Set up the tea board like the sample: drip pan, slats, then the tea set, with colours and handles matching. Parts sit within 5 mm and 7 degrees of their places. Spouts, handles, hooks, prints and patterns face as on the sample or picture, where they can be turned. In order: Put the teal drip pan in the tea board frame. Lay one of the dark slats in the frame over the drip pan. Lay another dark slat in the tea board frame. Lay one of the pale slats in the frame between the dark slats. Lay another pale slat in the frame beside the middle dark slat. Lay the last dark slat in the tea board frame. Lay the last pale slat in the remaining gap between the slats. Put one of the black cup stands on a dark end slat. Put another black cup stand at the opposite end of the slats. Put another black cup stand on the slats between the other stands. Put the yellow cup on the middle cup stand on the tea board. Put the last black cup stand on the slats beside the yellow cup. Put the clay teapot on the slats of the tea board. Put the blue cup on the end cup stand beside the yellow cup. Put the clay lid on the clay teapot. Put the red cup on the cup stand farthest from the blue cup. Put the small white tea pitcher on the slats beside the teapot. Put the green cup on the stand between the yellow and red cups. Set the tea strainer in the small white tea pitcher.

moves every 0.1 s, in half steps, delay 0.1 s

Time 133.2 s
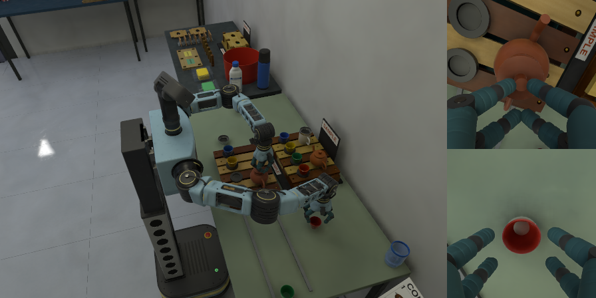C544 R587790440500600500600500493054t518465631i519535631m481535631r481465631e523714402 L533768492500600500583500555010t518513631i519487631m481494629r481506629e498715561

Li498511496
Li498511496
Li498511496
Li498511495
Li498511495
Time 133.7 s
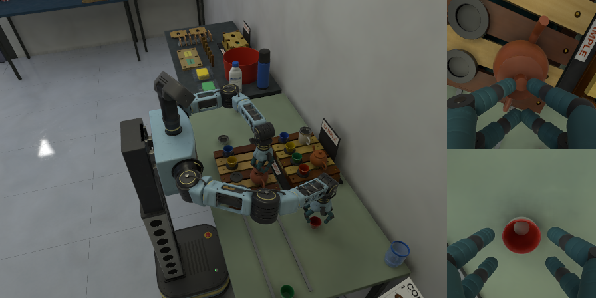C544 R587790440500600500600500493054t518465631i519535631m481535631r481465631e523714402 L533768493500600500583500555010t518513631i519487631m481494629r481506629e498715562

Li498511495
R499502501t500502500i500496500m500496499r500504500 L499502501i498511496
R497512503t500504500i500493500m500493499r500507500 L499506501i498511496
R497524503t500502500i500497500m500497500r500503500 L499510501i498511496
R497534503499500501500i500501500m500501500r500499500 L499510501i498511496
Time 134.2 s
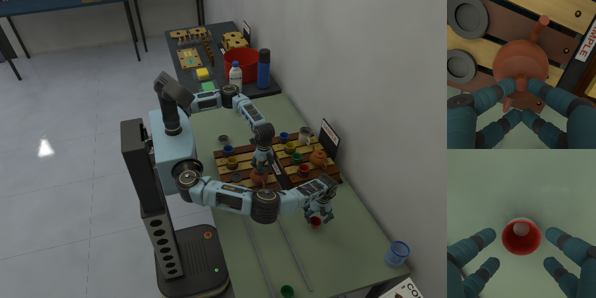C544 R587792440500600500600500493048t518467631i519531631m481532631r481468631e523714402 L533769493500600500583500555010t518513631i519487631m481494629r481506629e498715561

R499536501 L499508501i498511496
R497530503m500502500r500498500 Li498511496
R497518503 Li497512496
Li497512495
Li497512495
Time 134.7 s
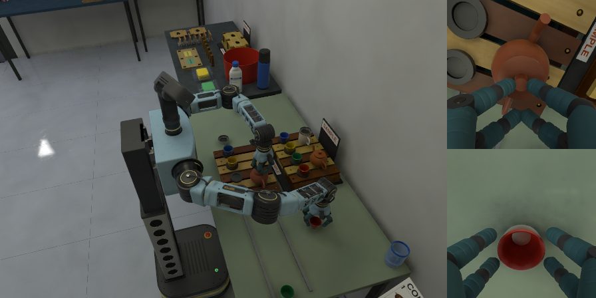C544 R587798440499600500600501493050t518467631i519533631m481533631r481467631e524717404 L533770493500600500583500555010t518513631i519486631m481494629r481506629e498716561

Li497512495
Li497512495
Li497512495
Li497512495
Li497512495
R497498503 Li497512495
Li497512495
Li497512495
R497498503 Li497512495
Li497512495
Li497512495
Li497512495
Rt500506500i500494500m500494500r500506500 Lt500495499i497509497m500503499r500497499
Rt500512500i500488500m500488500r500512500 Lt500498500i499503499m500501500r500499500
Rt500512500i500488500r500512500 L499502501t500501500i500499500m500499500r500501500
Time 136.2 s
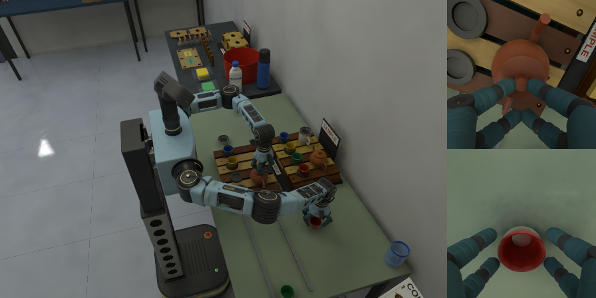C544 R587798440499600500600501493049t518468631i519533631m481533631r481467631e524718404 L533770493500600500583500555010t518513631i519487631m481494629r481506629e498716561

R496500501t500501500i500498500m500498500r500502500 Lt500503500i500497500m500497500r500503500
Rt500501499i500496498m500495498r500505498 Lt500506500i500495500m500495500r500505500
Ri500496498 Lt500518499i500483499m500481501r500519501
R497498500m500495499r500505499 L497498503t500515500i500485500m500480502r500520502
R493486504 L495486510i500489500
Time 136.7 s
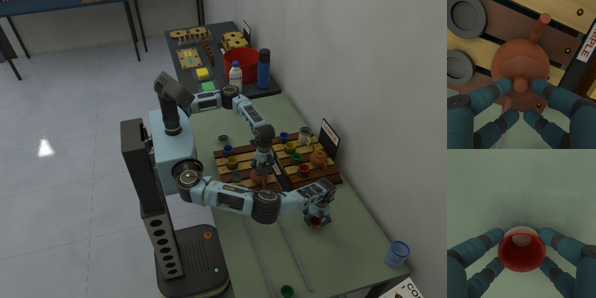C544 R587798440499600500600500493034t518475631i519525631m481526631r481474631e524718404 L533771493500600500583500555024t518520631i519480631m481488630r481512630e498716561

R487470506i500497500 L493474525t500503500i500496500m500490501r500510501
R474448513 L489464553500502500500r500505500
R462428521 L486462583500504500500
R445414529 L482470611500506500500
R430410536 L480480629500510500500
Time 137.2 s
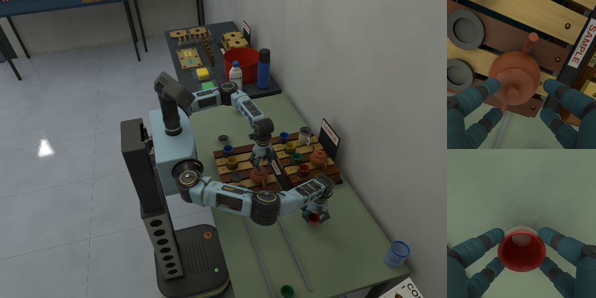C544 R583791442500600500600500493034t518475630i519525631m481526631r481474631e522714401 L532766500500600500584500555044t518530631i519470631m481470631r481530631e495714568

R415420543 L480490638500514500500
R404434549 L479496641501516501500
R394454553 L479500641501516501500
R387472557e488480487 L479500641501518501500
R384486560e492484491 L479500641501518501500
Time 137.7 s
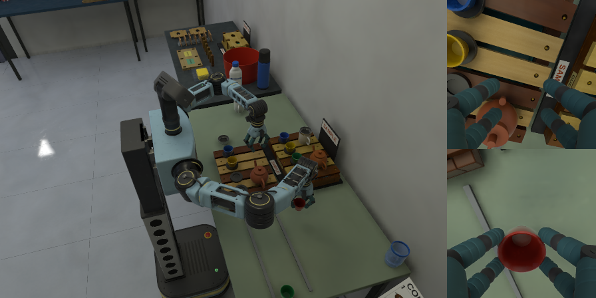C544 R566776451501600500600499493034t518475630i519525631m481526631r481474631e517707393 L528763528501600499588500547044t518530631i519470631m481470631r481530631e482714590

R383494558e497486500 L479500641501518501500
R383500558e504490510 L479500641501518501500
R383500558501500501500e508490517 L481500639501518501500
R383500558e512488525 L481500639503518500500
R383500558 L481500639501516499500
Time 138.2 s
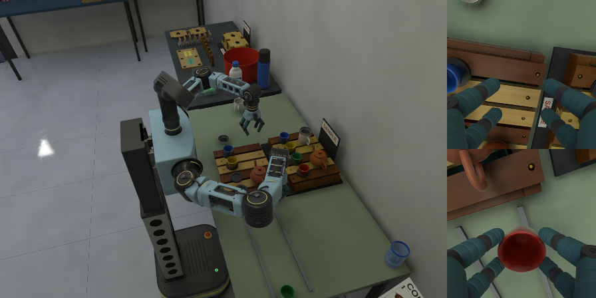C544 R542774463501600499600499493034t518475630i519525631m481526631r481474631e517704393 L525763558500600499594500534044t518530631i519470631m481470631r481530631e463715604

R383502558r500505499 L481500639501516499500
R384502557 L481498639503516500500
R393508555 L480498638503518500500
R403514548 L480500638503518500500
R425518536 L480500638503518500500
